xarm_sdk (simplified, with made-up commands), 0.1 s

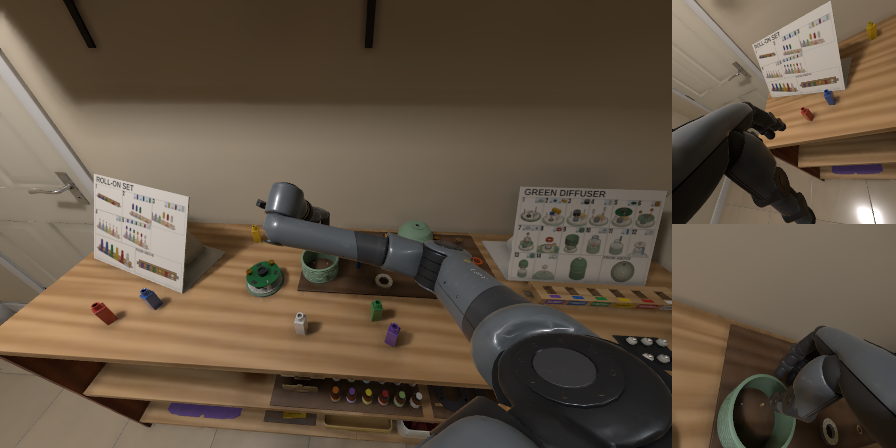R 638 -201 147, 1 -2 -100, 55 -84 3, 19, tips 17 29 124, 25 64 125, 6 65 125, -13 41 67. L 427 428 291, -1 1 -100, -100 0 1, 96, tips 17 13 122, 29 -106 123, 6 -107 125, -18 -107 121. Base. Head -25 38. Camera 128 -37 611, 71 -33 -62, -43 -90 0
right.set_servo_cartesian([637.5, -201.2, 146.7, 178.5, 0.2, 33.2])
right.set_gripper_position(168)
right.move_thumb(16.7, 29.0, 123.9)
right.move_index(25.1, 64.4, 125.0)
right.move_middle(5.6, 64.6, 124.8)
right.move_ring(-13.1, 40.5, 66.8)
left.set_servo_cartesian([427.2, 427.8, 291.4, 179.7, 0.5, -90.1])
left.set_gripper_position(850)
left.move_thumb(16.9, 12.7, 121.9)
left.move_index(29.1, -106.0, 123.5)
left.move_middle(5.6, -106.9, 124.6)
left.move_ring(-18.0, -107.0, 121.0)
base.move(0.0, 0.0, 0.0)
head.move(-25.2, 38.2)

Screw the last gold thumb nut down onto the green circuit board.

right.set_servo_cartesian([628.6, -253.3, 146.5, 178.2, 0.6, 34.2])
right.set_gripper_position(167)
right.move_thumb(16.9, 29.2, 123.9)
right.move_index(25.4, 64.4, 125.0)
right.move_middle(5.6, 64.3, 125.3)
right.move_ring(-13.4, 40.5, 66.9)
left.set_servo_cartesian([427.3, 427.9, 291.3, 179.7, 0.6, -90.0])
head.move(-25.1, 38.2)
